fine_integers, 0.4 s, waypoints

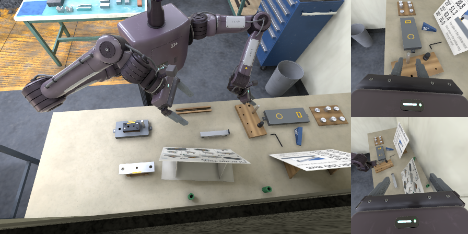R 451 -126 1414, 57 49 -65, 69 -72 6, 110. L 464 412 1016, 49 58 -65, 76 -65 -1, 34. Base. Camera 682 -342 1922, -38 28 -88, 57 82 2
45131,-12633,141426,-24404,-10236,-11505,11000,46361,41173,101601,-23350,-10619,-10701,3443,0,0,0

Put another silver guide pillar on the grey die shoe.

45098,-12599,141440,-24403,-10235,-11509,11000,47490,43015,99962,-23086,-10858,-10897,3443,-2,7,0
